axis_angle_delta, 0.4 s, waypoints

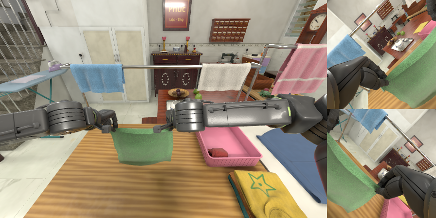R 506 -25 1067, 23 4 -97, 96 17 24, 0, tips 12 33 104, 16 47 105, 3 45 106, -10 40 102, -23 41 92. L 506 197 1067, 25 -4 -97, -96 12 -25, 1, tips 14 -30 105, 19 -43 106, 7 -44 107, -10 -38 102, -24 -40 92. Base. Head 0 32. Camera 143 1 1382, 85 0 -53, 0 -100 0

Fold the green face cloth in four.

right position: 0.0 0.1 0.0; thumb: 0.6 3.0 -1.7; index: 0.1 -1.6 -0.7; middle: 0.1 -1.0 -0.5; ring: 0.0 0.0 0.0; little: 0.0 0.0 0.0
left position: 0.0 0.0 0.0; rotation: 0.21 0.97 -0.08 0.6; gripper: 0.0; thumb: 0.3 -3.5 -1.9; index: -0.3 1.9 -0.9; middle: -0.3 1.2 -0.7; ring: 0.0 -0.1 0.0; little: 0.0 0.0 0.0
base: 0.0 0.0 0.0
head: 0.0 0.1
